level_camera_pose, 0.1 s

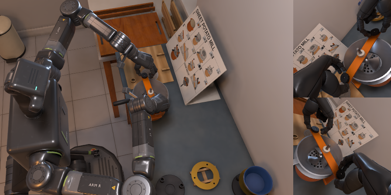R 53 1032 557, 3 100 2, 69 -3 72, 31, tips 19 24 124, 24 69 125, 6 70 125, -10 42 56, -22 42 51. L 3 1032 749, 3 100 0, -99 3 15, 35, tips 14 -21 124, 24 -72 125, 6 -71 125, -10 -41 61, -22 -39 55. Base. Camera 1182, 1 86 52, 100 -1 0
R513758389503600502569497572031t500500500i500500500m500500500r500500500l500500500 L501758437503600500401503515035t500500500i500500500m500500500r500500500l500500500 B500500500

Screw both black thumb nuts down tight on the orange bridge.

R513758389502600502567497574032t498499500i500501500r500498505l500498505 L501758437504600500401504512034t501499500i500501500r500500502l501500502
